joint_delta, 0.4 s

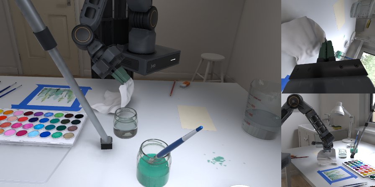R joints 75 37 111 59 62 -54, 299 -353 102, 70 32 -64, 58 27 77, 2. Torso joints 435. Camera 759 -800 358, -59 68 -43, 74 67 5

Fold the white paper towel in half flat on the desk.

R417440526380373630502
